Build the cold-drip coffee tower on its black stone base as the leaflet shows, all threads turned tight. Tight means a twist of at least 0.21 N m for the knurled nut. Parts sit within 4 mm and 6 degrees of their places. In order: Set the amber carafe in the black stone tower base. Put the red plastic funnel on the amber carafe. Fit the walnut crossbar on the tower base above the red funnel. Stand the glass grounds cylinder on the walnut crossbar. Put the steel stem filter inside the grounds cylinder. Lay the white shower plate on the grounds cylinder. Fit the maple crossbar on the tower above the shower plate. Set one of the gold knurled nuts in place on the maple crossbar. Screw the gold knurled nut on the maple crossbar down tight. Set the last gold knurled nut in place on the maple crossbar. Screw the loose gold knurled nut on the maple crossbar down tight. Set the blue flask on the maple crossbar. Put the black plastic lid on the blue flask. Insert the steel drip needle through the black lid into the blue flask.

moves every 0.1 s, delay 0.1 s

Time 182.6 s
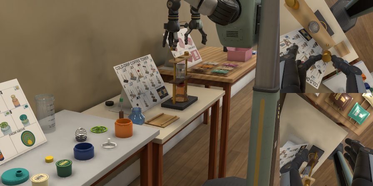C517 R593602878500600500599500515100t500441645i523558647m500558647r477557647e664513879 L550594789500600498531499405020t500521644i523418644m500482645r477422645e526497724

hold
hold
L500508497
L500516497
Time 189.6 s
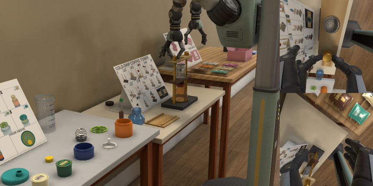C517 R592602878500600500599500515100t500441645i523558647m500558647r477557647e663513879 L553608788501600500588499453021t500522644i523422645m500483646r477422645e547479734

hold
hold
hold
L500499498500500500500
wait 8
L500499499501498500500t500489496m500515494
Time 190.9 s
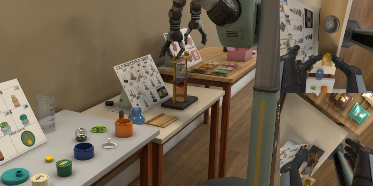C517 R592602878500600500599500515100t500441645i523558647m500558647r477557647e663513879 L553608788501600500588499453021t500522644i523422645m500483646r477422645e547479734

L499500500501497501500t500499500m500502500
L499500500501497501500t500501500m500499500
L500500499500497500500
L500500499500497500500t500500499m500499500
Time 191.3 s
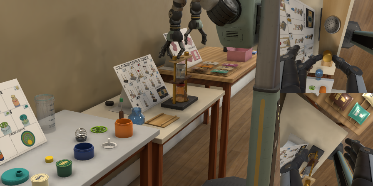C517 R592602878500600500599500515100t500441645i523558647m500558647r477557647e663513879 L553608788500600501590500457024t500524645i523422645m500482646r477422645e547479734

L500500499500492500500m500499500
L501499499501474501500t500502500m500497500
L501499499501455501500
L501500499501447500500t500501500m500498500
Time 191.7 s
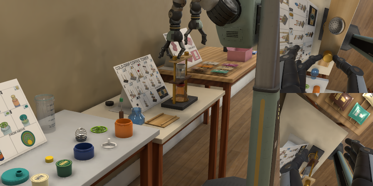C517 R592602878500600500599500515100t500441645i523558647m500558647r477557647e663513879 L553608789500600501599501484028t500526644i523422645m500480646r477422645e544481733

L501500499501445500500i500497499m500499500r500497499e488511498
L501500499501445501500i500490495m500497500r500490495
L502499499501445501500t500499500i500484491r500486492
L502499498501445500500i500485491r500484489
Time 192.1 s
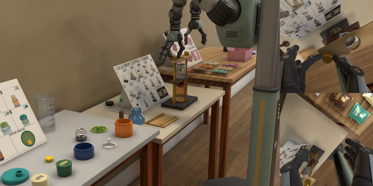C517 R592602878500600500599500515100t500441645i523558647m500558647r477557647e663514879 L553608789499600501578500562031t500527644i523417643m500478646r477416643e538486731

L501499498501444500500i500487491r500486490e489511498
L500500499501445500500i500490492m500499500r500489492
L500500499501445500500i500493494
L501499499501445500500i500495496r500497497e491512499
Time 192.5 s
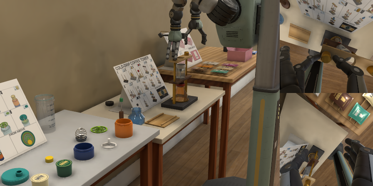C517 R592602878500600500599500515100t500441645i523558647m500558647r477557647e663513879 L553608789500600501505499600032t500526644i523401632m500476646r477399631e533491730

L501499498501445500500
L501500498501445500500r500498498
L501500499500445501500t500501500r500496496
L500499499500446501500r500496496e494511501
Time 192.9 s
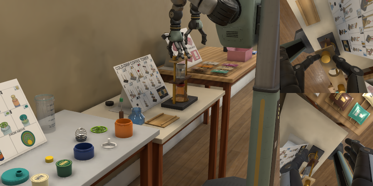C517 R592602878500600500599500515100t500441645i523558647m500558647r477557647e663513879 L553608789500600501429499570032t500526644i523397629m500476646r477401632e529497729

L501499498501445500500
L501499498501445500500e493511499
L501500498501445500500
L500500499501445501500
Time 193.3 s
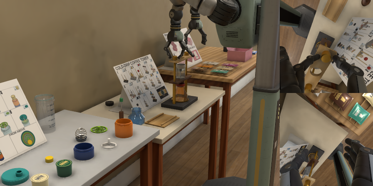C517 R592602878500600500599500515100t500441645i523558647m500558647r477557647e663513879 L553608789500600500400500494033t500526644i523397629m500476646r477401632e526501728

L500500499501445500500e495511500
L500499499501445500500
L501499499501446501500
L501500498501445501500
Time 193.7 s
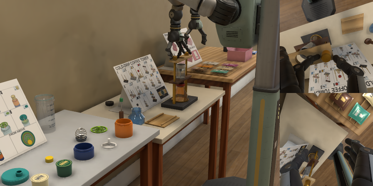C517 R592602878500600500599500515100t500441645i523558647m500558647r477557647e663513879 L553608789500600501438500422033t500526644i523397629m500476646r477401632e523507727

L501499498501445500500e499503501
L501499499501446500500e502496501
L501499499501449500500
L501500498500467500500
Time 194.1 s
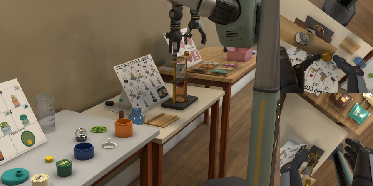C517 R592602878500600500599500515100t500441645i523558647m500558647r477557647e663514879 L553608789499600500516500401033t500526644i523397629m500476646r477401632e522508727

hold
hold
hold
L501499498501502500500t500499500m500501500r500497497
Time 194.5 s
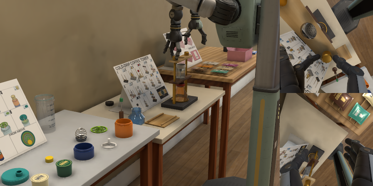C517 R592602878500600500599500515100t500441645i523558647m500558647r477557647e663513879 L553608789500600500534500406033t500526644i523397629m500476646r477401632e522509727

L500499498501504500500t500496500m500504500e502496500
L500499499500508500500
L501499499500513500500m500504500
L501500499500529500500t500501500m500501500r500496496
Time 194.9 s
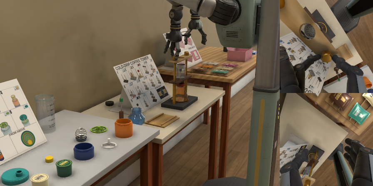C517 R592602878500600500599500515100t500441645i523558647m500558647r477557647e663514879 L553608789500600500525500403027t500524645i523397629m500479646r477402633e523507727

L500500499499546500500t500495499i500501501m500508498r500497497
L500499498499553500500t500486495i500504503m500521491r500499499e506489502
L501499498499554499500t500476490i500507506m500533483r500502502
L501499498499554499500t500476490i500507505m500533482r500504503e506488502
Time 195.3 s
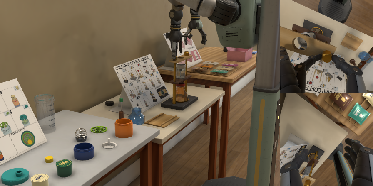C517 R592602878500600500599500515100t500441645i523558647m500558647r477557647e663514879 L553608789499600500458500409022t500522644i523400631m500482645r477403634e525503728

L501498498500554500500i500506505m500534482r500505504
L501498497500554500500i500506505r500505504
L500499497499554500500i500507504r500505504e508488502
L500499497499555500500i500506504r500503502
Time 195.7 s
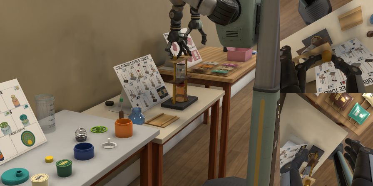C517 R592602878500600500599500515100t500441645i523558647m500558647r477557647e663513879 L553608789500600501405500469020t500520644i523407637m500482645r477408638e528498729

L499498497499555500500i500505503
L499498497499555500500i500507504e510488504
L498499497499554500500
L498498497499554500500e511488504
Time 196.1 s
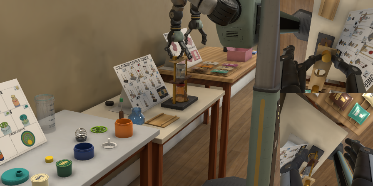C517 R592602878500600500599500515100t500441645i523558647m500558647r477557647e663513879 L554608789500600500413500550021t500520644i523415642m500482645r477413641e532493730

L498498498500554500500i500503502r500498499
L497499498500554500500e511488504
L497498498500554501500
L497498499500554501500i500500499
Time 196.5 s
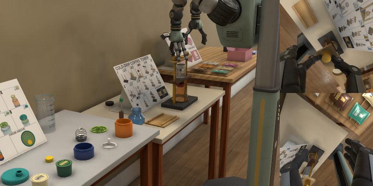C517 R592602878500600500599500515100t500441645i523558647m500558647r477557647e663513879 L554608789500600500479500598021t500520644i523419644m500482645r477412641e536488731

L497498499500555500500e513489505
L497498499500555500500
L497498500500554500500i500503501
L497498500500554500500
